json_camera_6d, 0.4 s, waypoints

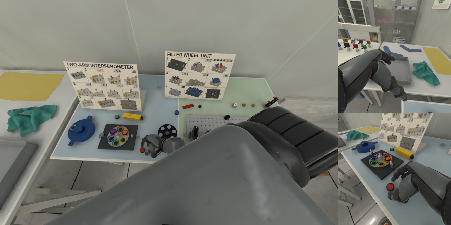R -127 195 610, -52 68 52, -41 -73 55, 19, tips 17 22 123, 26 71 125, 6 44 75, -13 40 67. L -657 159 312, -20 -15 97, 95 -28 16, 96, tips 17 13 122, 29 -106 123, 6 -107 125, -18 -107 121. Base. Head -28 60. Camera 673, 0 -50 -87
{"right": {"position": [-0.127, 0.195, 0.610], "rotation": [-0.750, -0.068, -0.658, -0.412, -0.730, 0.546], "gripper": 0.019, "thumb": [0.017, 0.022, 0.123], "index": [0.026, 0.071, 0.125], "middle": [0.006, 0.044, 0.075], "ring": [-0.013, 0.040, 0.067]}, "left": {"position": [-0.657, 0.159, 0.312], "rotation": [-0.243, -0.949, -0.199, 0.948, -0.275, 0.157], "gripper": 0.096, "thumb": [0.017, 0.013, 0.122], "index": [0.029, -0.106, 0.123], "middle": [0.006, -0.107, 0.125], "ring": [-0.018, -0.107, 0.121]}, "base": [0.000, 0.000, 0.000], "head": [-0.493, 1.053]}

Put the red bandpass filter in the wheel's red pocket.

{"right": {"position": [-0.127, 0.198, 0.615], "rotation": [-0.749, -0.069, -0.658, -0.414, -0.728, 0.547], "gripper": 0.020, "thumb": [0.017, 0.021, 0.123], "index": [0.026, 0.071, 0.124], "middle": [0.006, 0.044, 0.075], "ring": [-0.013, 0.040, 0.066]}, "left": {"position": [-0.658, 0.159, 0.312], "rotation": [-0.243, -0.950, -0.199, 0.948, -0.275, 0.157], "gripper": 0.096, "thumb": [0.017, 0.013, 0.122], "index": [0.029, -0.106, 0.124], "middle": [0.006, -0.107, 0.125], "ring": [-0.018, -0.107, 0.121]}, "base": [0.000, 0.000, 0.000], "head": [-0.493, 1.053]}
